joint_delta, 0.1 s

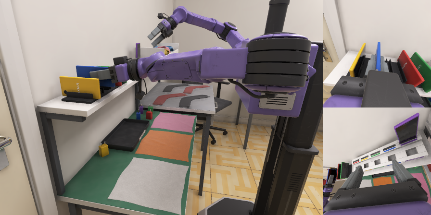R joints 148 64 54 104 90 64 30, 585 -264 1211, 68 31 -67, 0 -91 -42, 84. L joints 123 68 55 119 -153 -53 107, 642 282 1120, 98 -2 -17, -2 -100 0, 13. Torso joints 736. Base. Camera 310 873 1254, 18 -92 -35, -98 -19 2

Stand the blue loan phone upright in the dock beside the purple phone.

R497504505501513499506500 L515509501510519497484487 B500500500
